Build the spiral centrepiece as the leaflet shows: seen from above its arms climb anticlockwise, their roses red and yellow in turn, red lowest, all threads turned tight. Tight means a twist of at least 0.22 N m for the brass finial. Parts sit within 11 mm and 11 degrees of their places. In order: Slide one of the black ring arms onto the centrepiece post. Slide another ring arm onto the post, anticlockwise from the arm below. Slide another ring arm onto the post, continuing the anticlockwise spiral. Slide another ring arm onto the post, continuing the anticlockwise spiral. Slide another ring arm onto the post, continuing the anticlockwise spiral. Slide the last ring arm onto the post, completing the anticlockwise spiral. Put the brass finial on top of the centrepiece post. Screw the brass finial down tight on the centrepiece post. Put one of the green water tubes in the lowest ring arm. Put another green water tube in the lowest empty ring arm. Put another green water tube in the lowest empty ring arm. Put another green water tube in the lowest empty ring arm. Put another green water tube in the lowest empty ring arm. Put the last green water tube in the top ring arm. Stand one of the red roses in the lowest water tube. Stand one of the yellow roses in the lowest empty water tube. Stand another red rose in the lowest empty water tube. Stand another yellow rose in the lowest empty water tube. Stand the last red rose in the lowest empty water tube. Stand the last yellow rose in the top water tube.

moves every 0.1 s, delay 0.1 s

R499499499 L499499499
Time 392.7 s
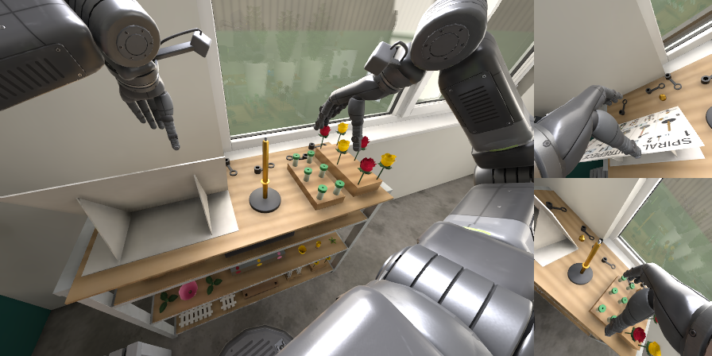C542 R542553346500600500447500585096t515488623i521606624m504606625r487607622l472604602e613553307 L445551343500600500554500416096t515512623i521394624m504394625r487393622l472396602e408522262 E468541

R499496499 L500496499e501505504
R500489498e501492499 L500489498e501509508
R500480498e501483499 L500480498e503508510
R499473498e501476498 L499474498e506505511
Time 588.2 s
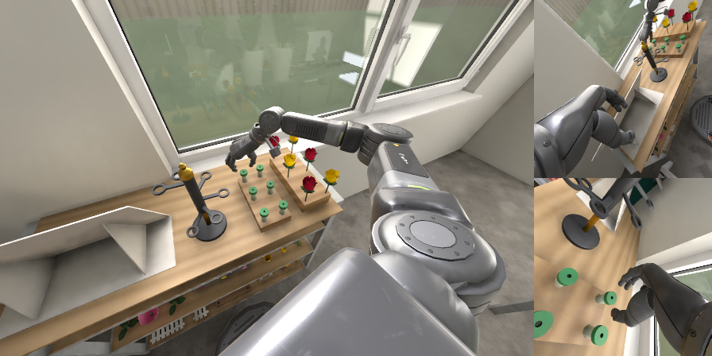C547 R477617374494597523404500473046t515516624i524577626m506578625r490540566l479539559e573569341 L393548252500600500484500401047t515484624i524423625m506422625r490460566l479461559e378546168 E465547

hold
hold
R500505500
R500512499t500503500i500496500m500497500
R501517499t500506500i500494500m500495500
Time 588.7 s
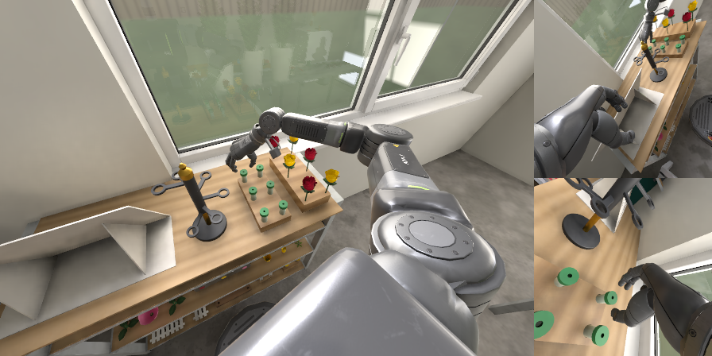C547 R477618374494597524404500474046t515516624i524577626m506578625r490540566l479539559e573569340 L393548252500600500484500401047t515484624i524423625m506422625r490460566l479461559e378546168 E465547

R501516499i500494500m500495500
R501510500t500504500i500494500m500495500
Rt500504500i500494500m500495500
Ri500494500m500495500
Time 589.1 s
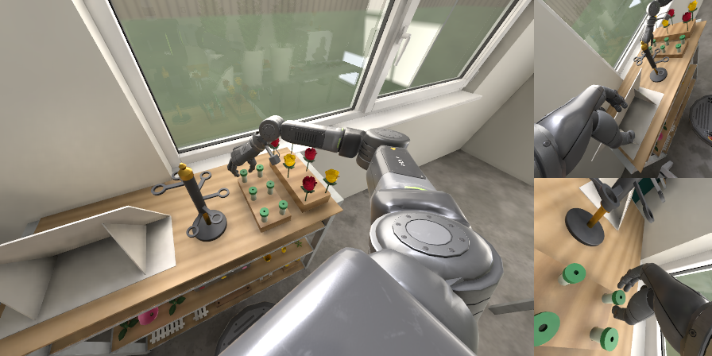C547 R477624374494597523404500473035t515522624i524570626m506572625r490540566l479539559e573571340 L393548252500600500484500401047t515484624i524423625m506422625r490460566l479461559e378546168 E465547

Rt500503500i500494500m500495500
Rt500504500i500494500m500495500
Rt500504500i500493500m500495500
Rt500499500i499499499m500495500
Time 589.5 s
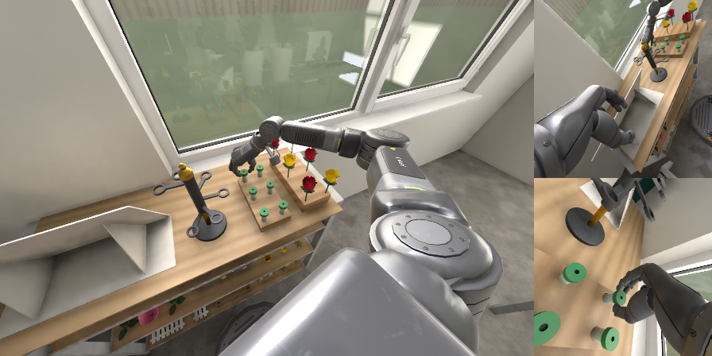C547 R477624374494597523404500473026t515524624i524564626m506566625r490540566l479539559e573571340 L393548252500600500484500401047t515484624i524423625m506422625r490460566l479461559e378546168 E465547

Rt500501500i499497499m500499500
Rt500507499i499495499m500499499r500500499l500500499
Rt501511498i499494499m500499499r500500497l501500497
Rt501509498
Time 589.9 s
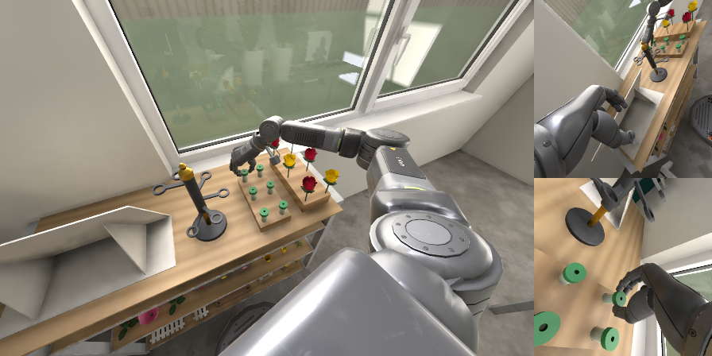C547 R478624374494597523404500473024t515524625i524562626m506564626r490540566l478539559e573571340 L393548252500600500484500401047t515484624i524423625m506422625r490460566l479461559e378546168 E465547

R500498499m500497499r500500497
R500492500r500500497l500500498
R500484500l500500498
R501475500r500500497l500500498
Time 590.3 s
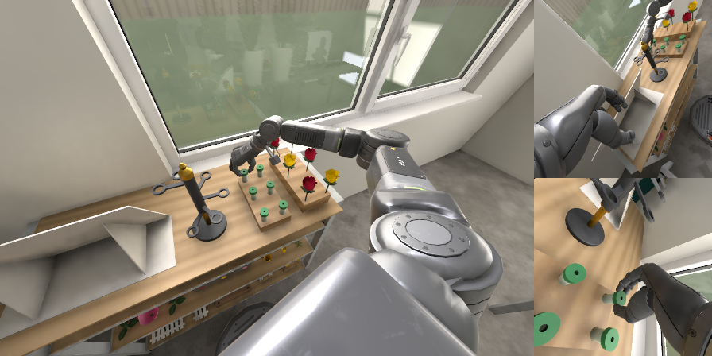C547 R477623374494597523404500473023t515525624i524562626m506564625r490540562l479539556e573571340 L393548252500600500484500401047t515484624i524423625m506422625r490460566l479461559e378546168 E465547

R501468499r500501498l500501498
R501458498t501508498r500501498
R501453495t501509498e500482503
R503447489500499500500r500501498l500501499e503478502
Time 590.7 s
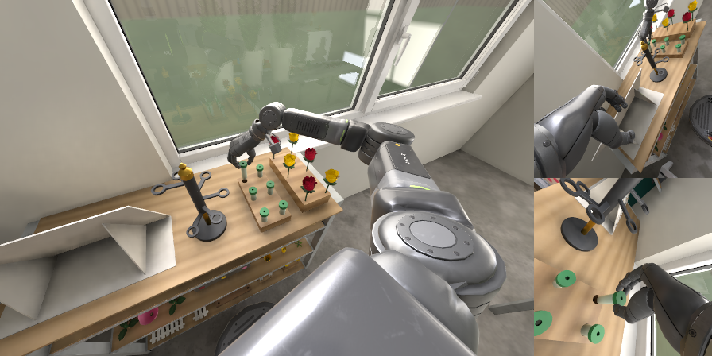C547 R478611374494597524404500473023t515525624i524562626m506564625r490540559l479540554e574567341 L393548252500600500484500401047t515484624i524423625m506422625r490460566l479461559e378546168 E465547

R505446481499497500500
R507450472500496500500l500501499
R509455464500496500500t501509498i499494498r499501499l500501499
R511465456500495499500t501510498m500496498l500501499
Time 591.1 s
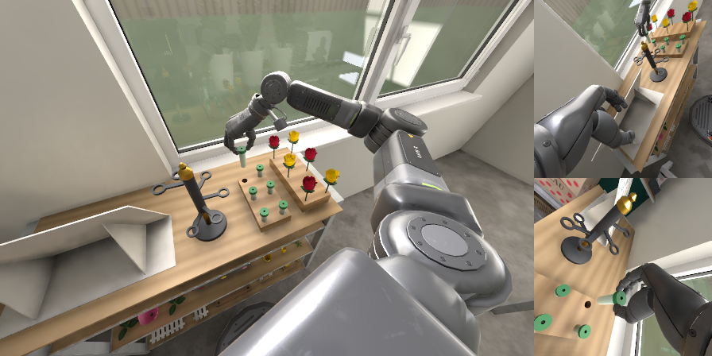C547 R479589367492597523405500470023t515525624i524562626m506564625r490541558l478541553e576559341 L393548252500600500484500401047t515484624i524423625m506422625r490460566l479461559e378546168 E465547

R511472451499494500500r500501499
R508477447499494500500t502510498r500501499l500500499
R503479446499493500500
R493479447499493500500
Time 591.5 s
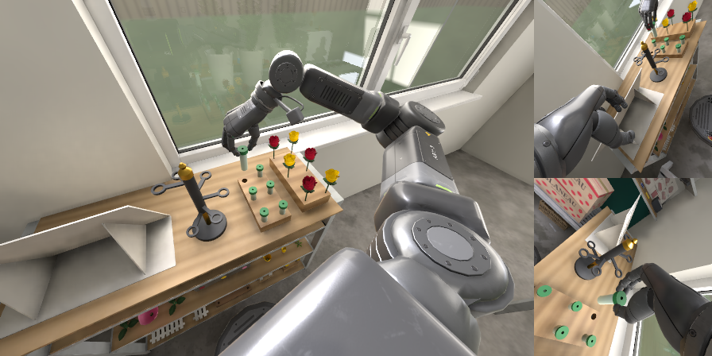C547 R483577348491597523407500463022t514525624i524562626m507563625r490542557l478542552e580555339 L393548252500600500484500401047t515484624i524423625m506422625r490460566l479461559e378546168 E465547

R482480450499492500500e477488511
R470480455500492500500e462485515
R462481461500493500500
R456485468499494500500
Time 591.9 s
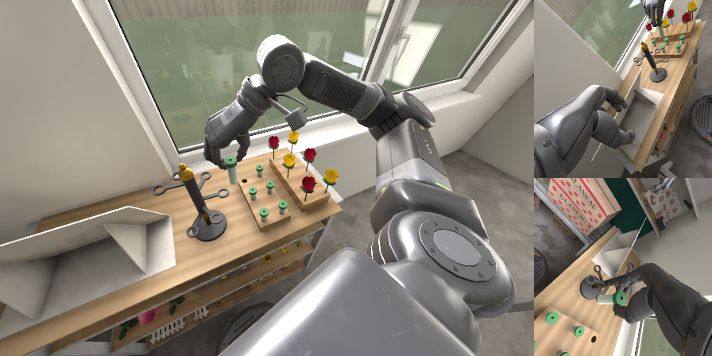C547 R476569327488597522412500453022t515525624i524562626m507563625r490543556l478542551e572551343 L393548252500600500484500401047t515484624i524423625m506422625r490460566l479461559e377546168 E465546

R452490472499493500500
R454507475500494500500
R460525479500495500500e460505504
R472541484500496501500
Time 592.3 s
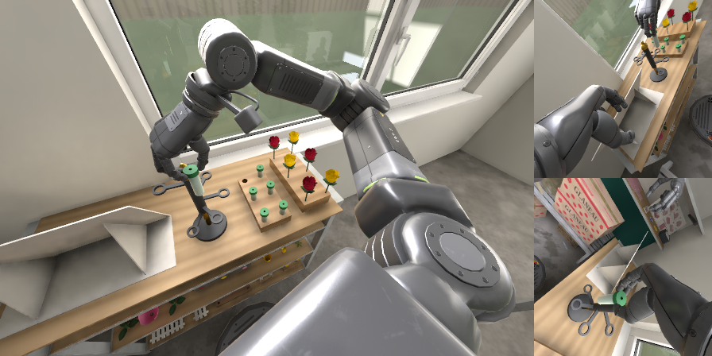C547 R458566315488597520416501446022t515525624i524562626m507563625r490543556l478542551e549548347 L393548252500600500484500401047t515484624i524423625m506422625r490460566l479461559e378546168 E465547

R482549490500497501500
R492552495
R497549498
R500538499
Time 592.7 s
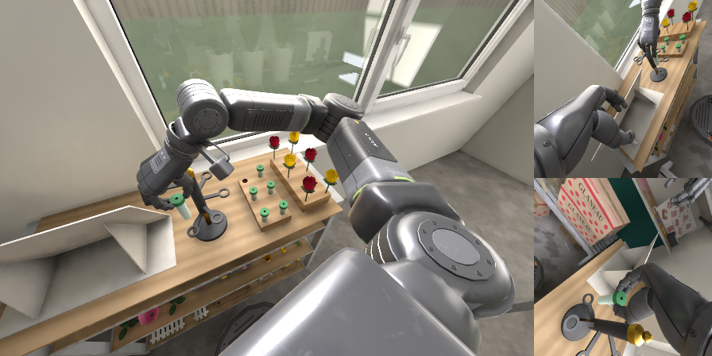C547 R449585310487597520418501442022t515525624i524562626m507563625r490543556l478542551e542556348 L394548252500600500484500401047t515484624i524423625m506422625r490460566l479461559e378546168 E465547

R500525499
R500511500
R501504500
hold
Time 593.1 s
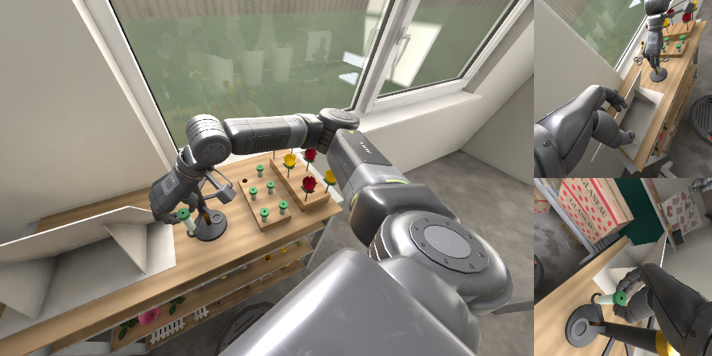C547 R448597309486597520418500442022t515525624i524562626m507563625r490543556l478542551e542562347 L393548252500600500484500401047t515484624i524423625m506422625r490460566l479461559e378546168 E465547

hold
hold
Rt502510498m499497499
hold
R502498501
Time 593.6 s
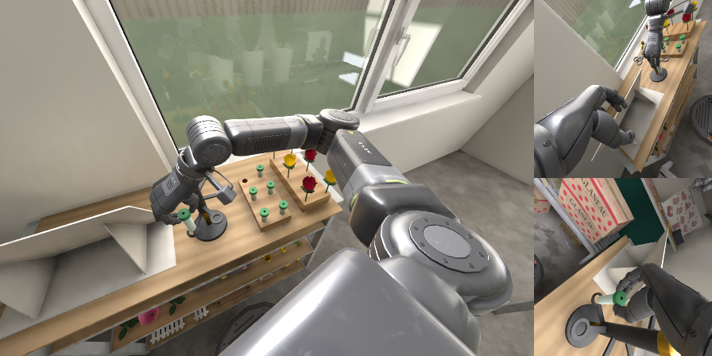C547 R448597309486597520418500442022t515525624i524562626m506563625r490543556l478542551e542563347 L393548252500600500484500401047t515484624i524423625m506422625r490460566l479461559e378546168 E465547

hold
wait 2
R500500499
R499501498499500499500
R499504498499500498500
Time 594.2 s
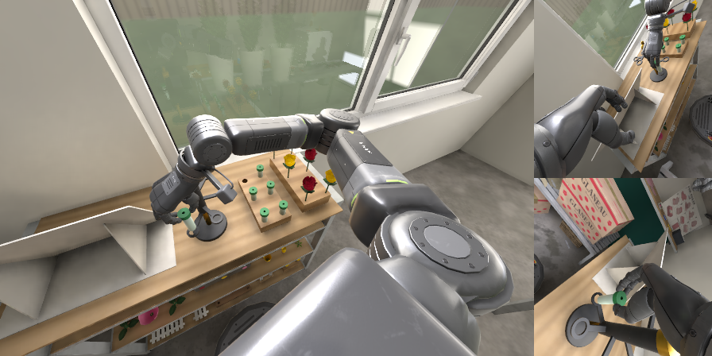C547 R448597309486597520418500442022t515525624i524562626m506563625r490543556l478542551e542563347 L393548252500600500484500401047t515484624i524423625m506422625r490460566l479461559e378546168 E465547

R500506499
R501508500
R501509500500500500500
R502513501
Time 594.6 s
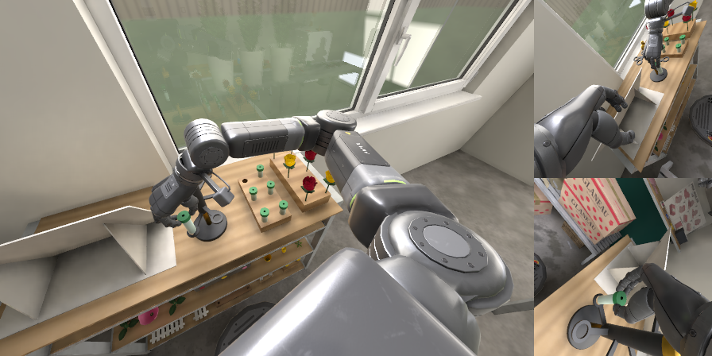C547 R447599309488597519418501442022t515525624i524562626m506563625r490543556l478542551e541564347 L393548252500600500484500401047t515484624i524423625m506422625r490460566l479461559e378546168 E465547

R501516501
R501521500
R501523499e502509499
R502524500
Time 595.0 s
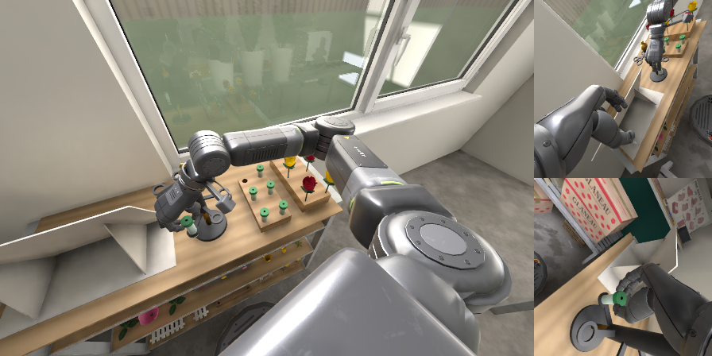C547 R447606309489598519418502442022t515525624i524562626m506563625r490543556l478542551e542567347 L393548252500600500484500401047t515484624i524423625m506422625r490460566l479461559e378546168 E465547

R502523501
R501518500
R501512500
R501505500
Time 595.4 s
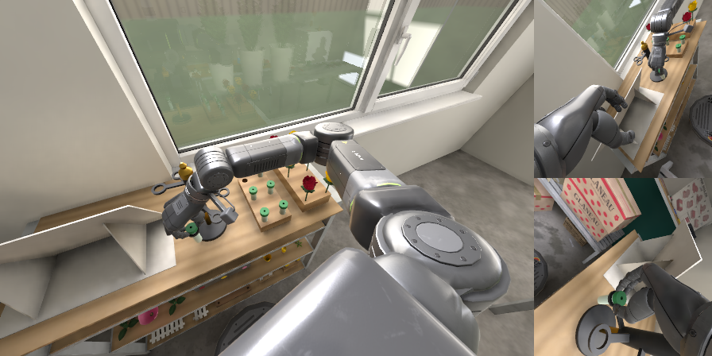C547 R448615309489598519418502442022t515525624i524562626m506563625r490543556l478542551e543571346 L393548252500600500484500401047t515484624i524423625m506422625r490460566l479461559e378546168 E465547

hold
hold
hold
Rt500505499i500497499m500499500
Rt500499500i500499500m500499500
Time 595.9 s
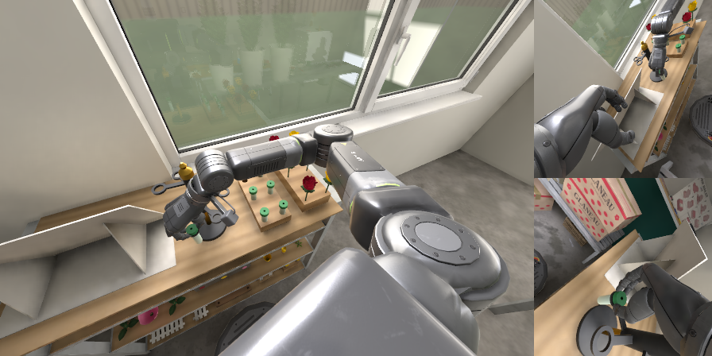C547 R447616309488597519418501442022t515525624i524561626m506563625r490543556l478542551e543572346 L393548252500600500484500401047t515484624i524423625m506422625r490460566l479461559e378546168 E465547

Ri500501500m500501500
Rt500498500i500502500m500502500
Rt500498500i500503500m500503500
Rt500497500i500504500m500503500
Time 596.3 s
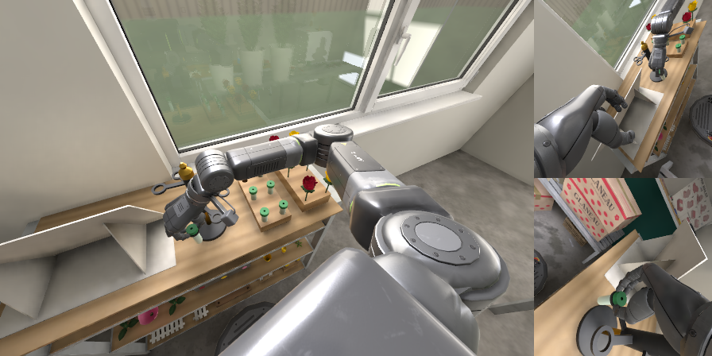C547 R447616309488597519418501442025t514523624i524562626m506564625r490543556l478542551e543572346 L393548252500600500484500401047t515484624i524423625m506422625r490460566l479461559e378546168 E465547

Rt501494500i500513500m500508500r500499502l501498502
Rt501496500i499514499m500508500r500497504l500499502
Rt500499500i500510499r500498506l501498506
Ri500502500r500499504l500500504
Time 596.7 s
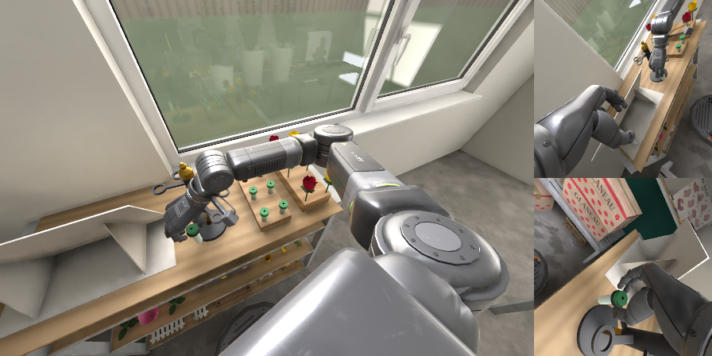C547 R448617309488597519418502442039t515518624i524574625m506572625r490541558l478540553e543572346 L393548252500600500484500401047t515484624i524423625m506422625r490460566l479461559e378546168 E465547

R501496500t500501500i500498500r500500503l501499503
R501490500r500500502l500500502
R502479500i500498500r500500502
R502467501r500500502l500500502
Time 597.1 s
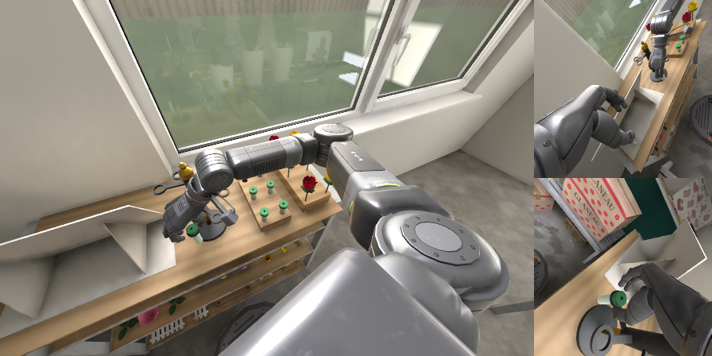C547 R447615309488597519418502442041t515519624i523575625m506574625r490540563l478539557e543571346 L393548252500600500484500401047t515484624i524423625m506422625r490460566l479461559e378546168 E465547

R504457502r500500502
R508450503500499500500r500500502
R516451506t500497500i500503500m500503500l501500501
R525457511500498500500
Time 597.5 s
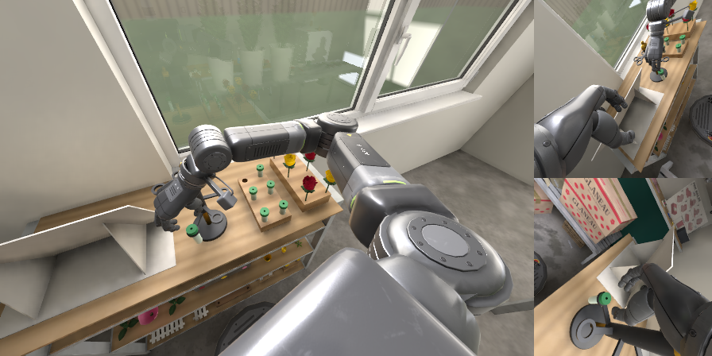C547 R449599309488597519419502442040t515519624i524574625m506574625r490540565l478539559e543563347 L393548252500600500484500401047t515484624i524423625m506422625r490460566l479461559e378546168 E465547

R534471515500497500500e536485499
R542487519500496500500
R546503524500496500500
R545511529500496500500
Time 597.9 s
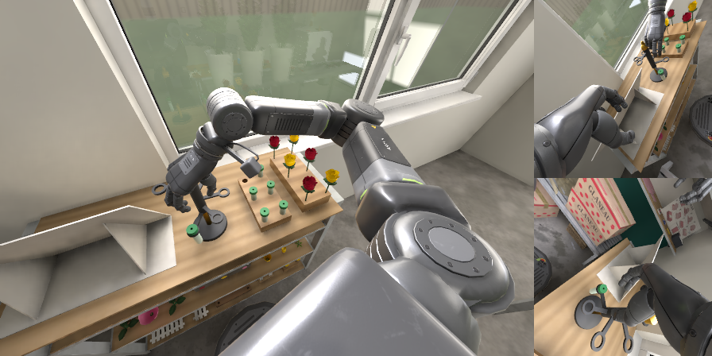C547 R461587315487597519421501439046t515517624i524577625m506577625r490540566l479539560e556557347 L394548252500600500484500401047t515484624i524423625m506422625r490460566l479461559e378546168 E465547

R541513534500496501500
R535513539500496501500
R529514543500496500500
R524515547500495500500
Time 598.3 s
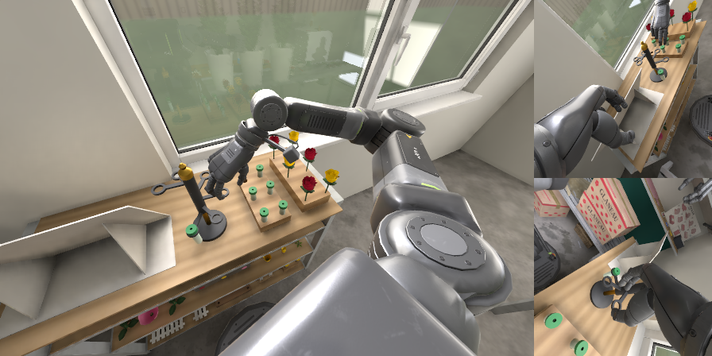C547 R477592328484597518425500434046t515516624i524577625m506577625r490540566l479539560e576561341 L393548252500600500484500401047t515484624i524423625m506422625r490460566l479461559e378546168 E465547

R520520546500496500500
R516528541500496500500e507504496
R512536531
R508540520501498500500
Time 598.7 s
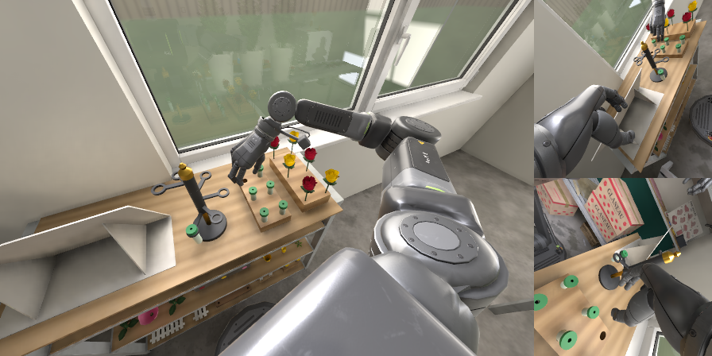C547 R486600346483597517429500430046t515516624i524577625m506577625r490540566l479539560e582563337 L393548252500600500484500401047t515484624i524423625m506422625r490460566l479461559e378546168 E465547

R504536510
R501526504
R500515501
hold
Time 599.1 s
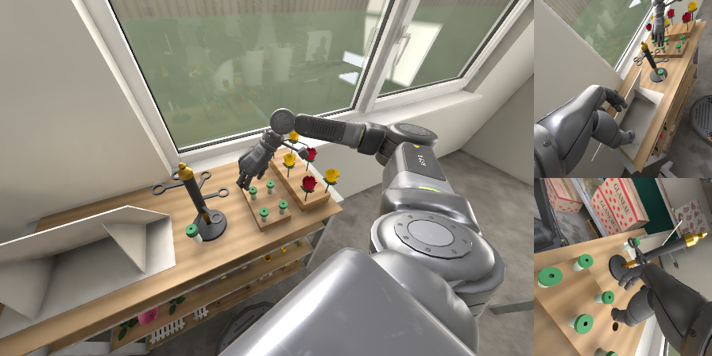C547 R488615352483597517430500429046t515516624i524577625m506577625r490540566l479539560e583566336 L393548252500600500484500401047t515484624i524423625m506422625r490460566l479461559e378546168 E465547

R500501499
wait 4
R500499500
hold
R499499500
hold
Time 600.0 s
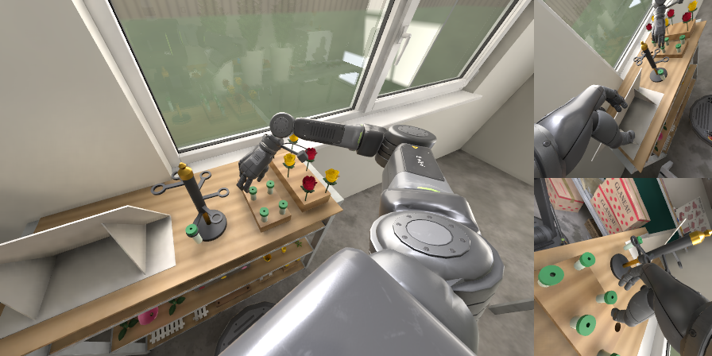C547 R488616352483597517430500429046t515516624i524577625m506577625r490540566l479539560e583567336 L393548252500600500484500401047t515484624i524423625m506422625r490460566l479461559e378546168 E465547

hold
hold
R501503499
R501507499
R501513499
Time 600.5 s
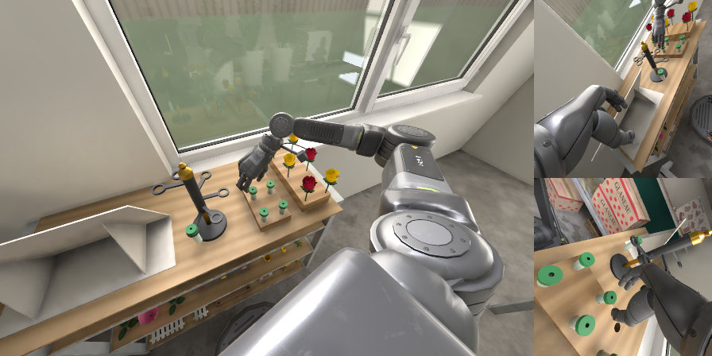C547 R488617352483597517430500429046t515516624i524577625m506577625r490540566l479539560e582567337 L393548252500600500484500401047t515484624i524423625m506422625r490460566l479461559e378546168 E465547

R501515499t500503500i500498500m500497500
R501514499t500506500i500496500m500495500
R500510500i500495500
R500505500t500504500i500496500m500495500
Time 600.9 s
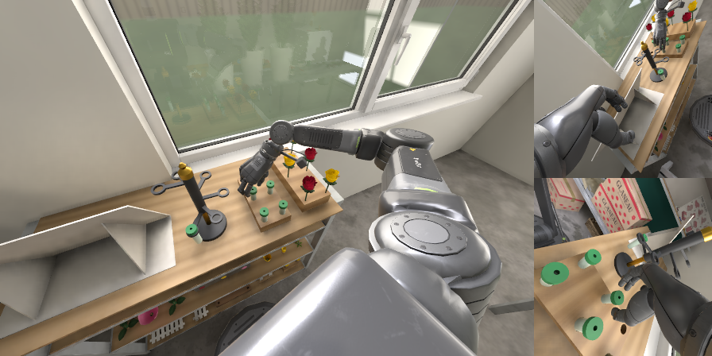C547 R488622351483597517430500429041t515519624i524575625m506575625r490540566l479539560e583569336 L393548252500600500484500401047t515484624i524423625m506422625r490460566l479461559e378546168 E465547

Rt500504500i500496500m500495500
Ri500496500m500495500
Rt500504500i500496500m501495500
Rt500504500i500496500m501495500
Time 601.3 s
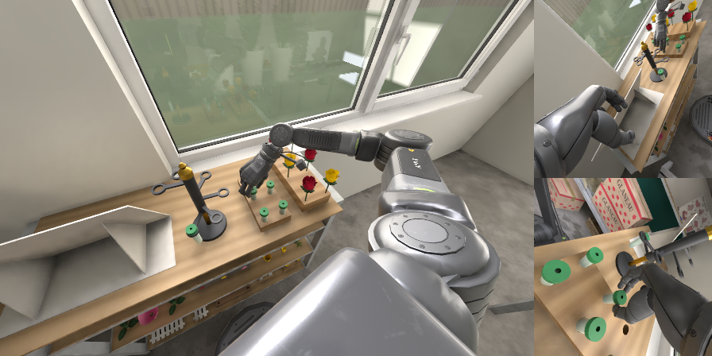C547 R488624351483597517430500429030t515524624i524570625m506569625r490540566l479539560e582570336 L393548252500600500484500401047t515484624i524423625m506422625r490460566l479461559e378546168 E465547

Rt500504500i500496500m500495500
Rt500499500i500496500m499500500
Ri500496500m500501500
Ri500498500
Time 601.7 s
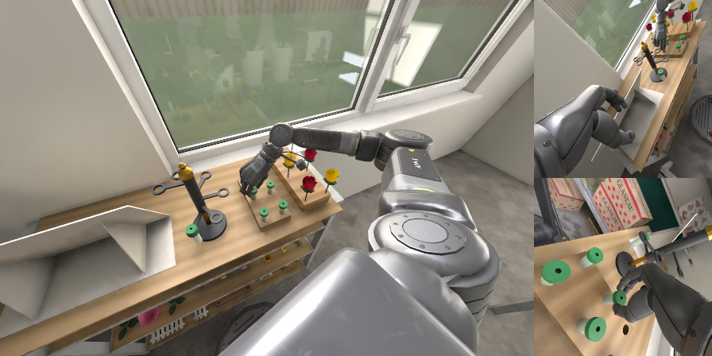C547 R488624351483597517430500429025t515525625i524566625m506565626r490540566l479539560e582570336 L393548252500600500484500401047t515484624i524423625m506422625r490460566l479461559e378546168 E465547

Rt500507499m500496499r500500499
Rt501510498r500500497l500500497
R500498500t501507499
R500492500r500500497
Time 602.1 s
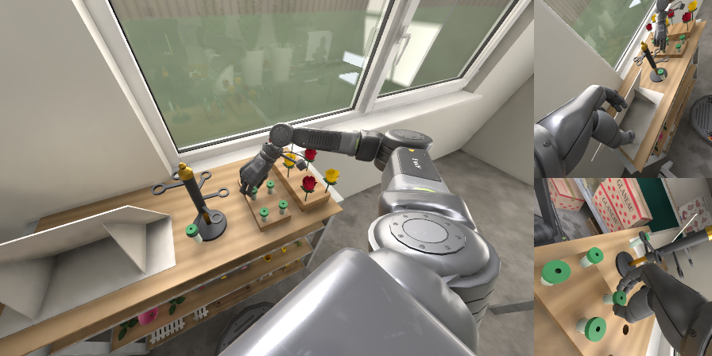C547 R488624351483597517430500429024t515526624i524565626m506565625r490540565l479539559e582570336 L393548252500600500484500401047t515484624i524423625m506422625r490460566l479461559e378546168 E465547

R500485500t500505499i499497499r500500497l500500498
R500476500t500506499m500496499l500501498
R500469498r500501497l500501498
R500467489500499500500t500507499l500501498
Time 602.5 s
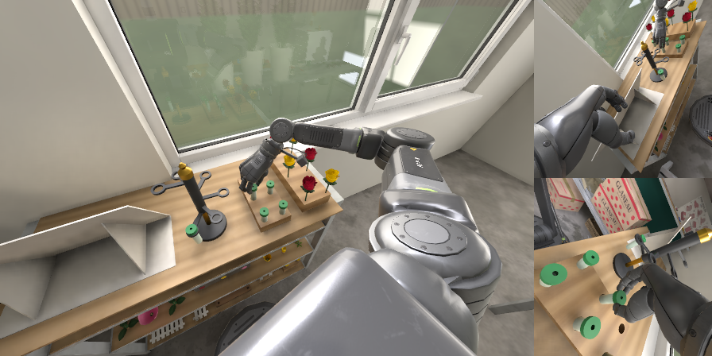C547 R488618351483597517430500429024t515526624i523565625m506565626r490540561l478540556e583568336 L393548252500600500484500401047t515484624i524423625m506422625r490460566l479461559e378546168 E465547

R499468477500498500500r500501498e503487500
R498471463500496500500r500501498
R495471454499495500500l500500499
R488471451499494500500m500496498
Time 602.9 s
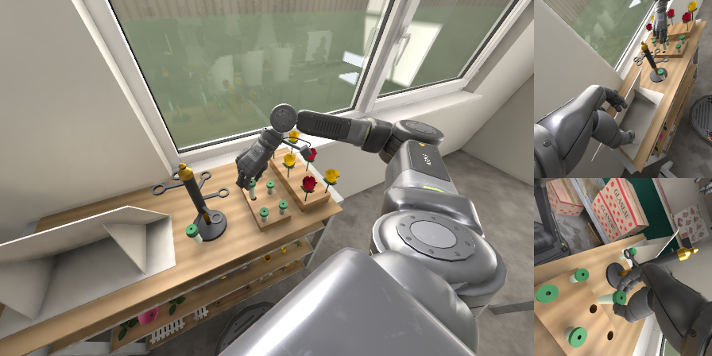C547 R488606343482597517432500427023t515526625i523565625m506565626r490541559l478541554e584564336 L393548252500600500484500401047t515484624i524423625m506422625r490460566l479461559e378546168 E465547

R479471454500494500500t500508498i500497499r500501499
R469472462500494500500l501501499
R461473469499494500500e453494520
R459479476499495500500r500500499
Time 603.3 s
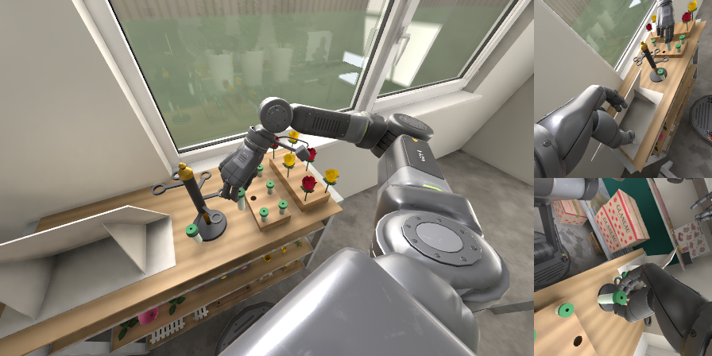C547 R480594325481597516438500421023t515527625i524565625m506565625r490542558l478541553e576562341 L393548252500600500484500401047t515484624i524423625m506422625r490460566l479461559e377546168 E465547

R464487482500496500500
R478498489t500509498i499496499m500495498l500500499
R490505495r499501499
R499506499
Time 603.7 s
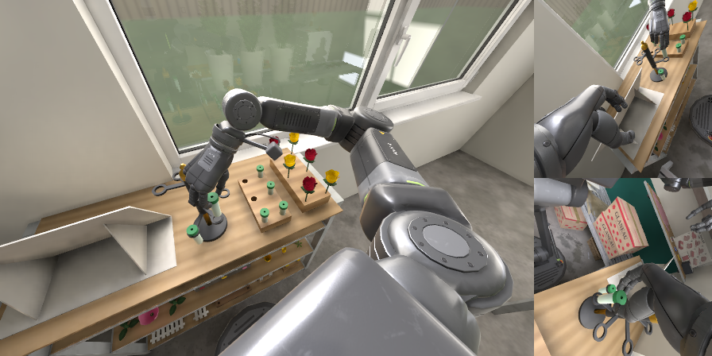C547 R466589316481597514443501418023t515527624i524565625m506565625r490542557l479542552e560561346 L393549252500600500484500401047t515484624i524423625m506422625r490460566l479461559e378546168 E465547

hold
R502499500500499501500
hold
hold
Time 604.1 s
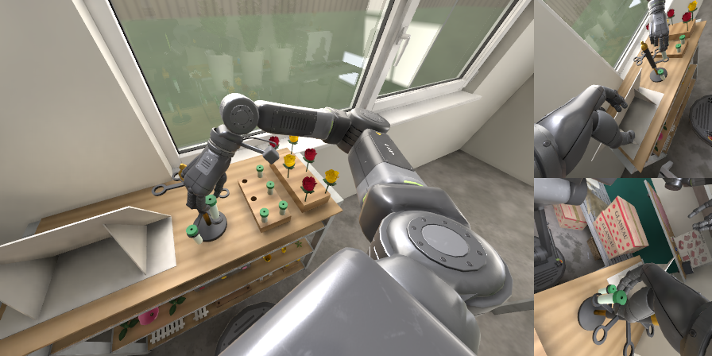C547 R465591316480597514443500418023t515527624i523565625m506565625r490543556l478542551e558562346 L393548252500600500484500401047t515484624i524423625m506422625r490460566l479461559e378546168 E465547

hold
R500500500500500498500
R499501501500500497500
R499503501500500497500
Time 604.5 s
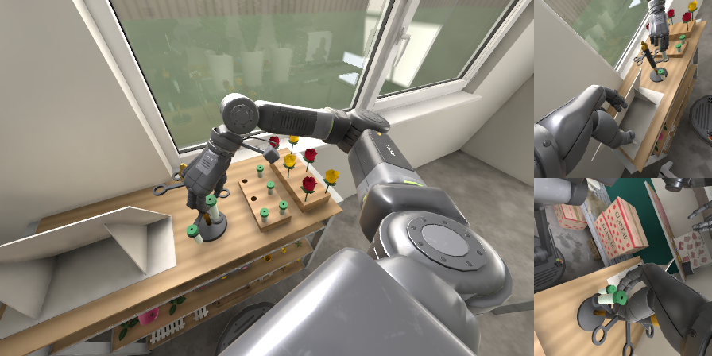C547 R465591316481597514443501418023t515527624i523565625m506565625r490543556l478542551e558562346 L393549252500600500484500401047t515484624i524423625m506422625r490460566l479461559e378546168 E465547

R500505500
R501507500500500499500
R501509500
R501513500
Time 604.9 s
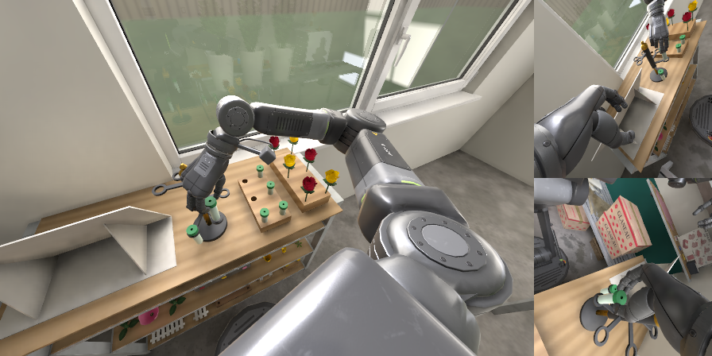C547 R464593316484598514444502417023t515527624i523565625m506565625r490543556l478542551e557563346 L393549252500600500484500401047t515484624i524423625m506422625r490460566l479461559e378546168 E465547

R501517500
R501521500
R501523501
R501524500e505507499
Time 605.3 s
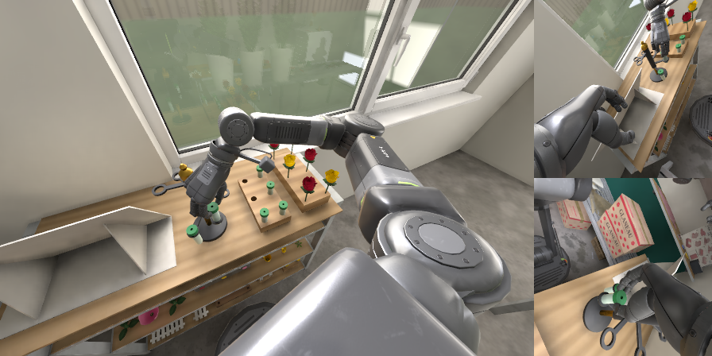C547 R464600316484598514444502417023t515527624i523565625m506565625r490543556l478542551e557566346 L393549252500600500484500401047t515484624i524423625m506422625r490460566l479461559e378546168 E465547

R501523500
R501518500
R501511500
R501506500
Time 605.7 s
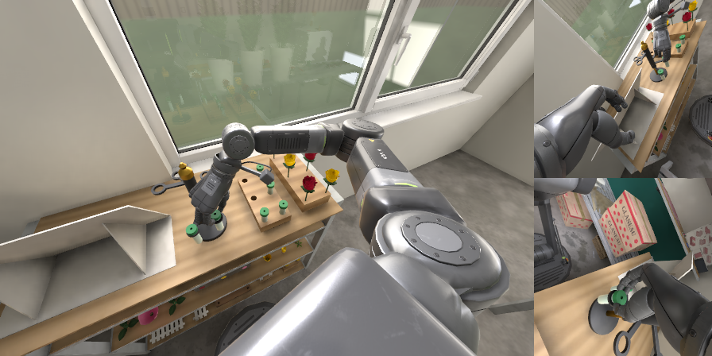C547 R464609316484598514444502417023t515527624i523565625m506565625r490543556l478542551e558568345 L393548252500600500484500401047t515484624i524423625m506422625r490460566l479461559e378546168 E465547

R501502500
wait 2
Rt500506498i500497499m500497499
Rt500502500i500499500m500499500
Rt500499500i500501500m500501500
Rt500499500i500502500m500501500
